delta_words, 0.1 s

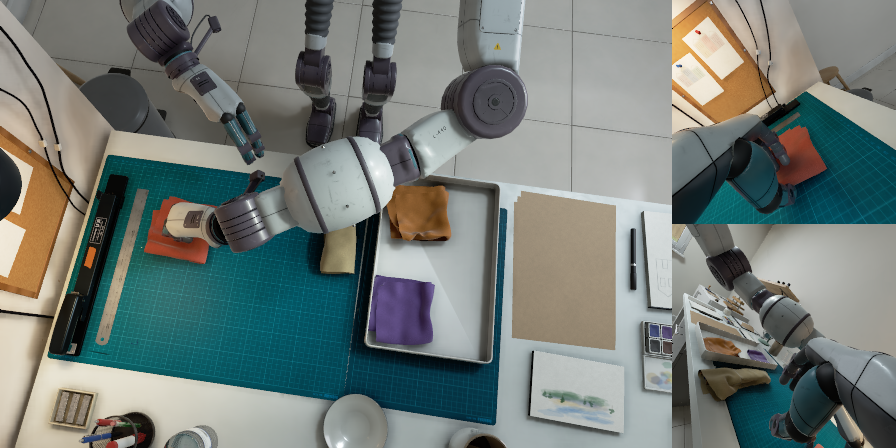R -170 895 437, 30 87 -40, 52 -50 -69, 50, tips 21 23 153, 30 93 155, 6 93 155. L -276 1010 287, -9 100 1, 98 9 -16, 31, tips 22 -32 153, 30 -83 154, 5 -83 155. Base. Camera 1038, 1 96 29, 100 -1 0

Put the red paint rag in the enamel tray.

R right 0 open 1t500500500i500500500m500500500 L left 2 tipleft 1 close 7t500496500i500504500m500504500 B500500500
